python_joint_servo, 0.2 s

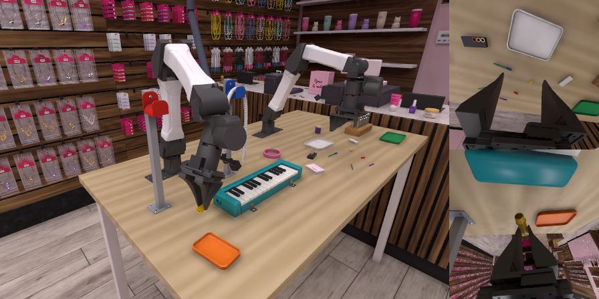R joints -14 6 113 48 116 58, 364 -422 881, 9 -48 -87, 97 23 -3, 15. L joints 1 24 79 77 91 1, 396 297 925, 0 2 -100, 0 100 2, 75. Camera 770 -773 1252, -64 67 -39, 72 69 0
right.servo_j([-0.252, 0.101, 1.970, 0.833, 2.032, 1.020])
right.gripper.move(0.015)
left.servo_j([0.016, 0.417, 1.379, 1.343, 1.588, 0.014])
left.gripper.move(0.075)

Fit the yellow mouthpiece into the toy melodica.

right.servo_j([-0.251, 0.070, 2.044, 0.847, 2.033, 1.235])
right.gripper.move(0.005)
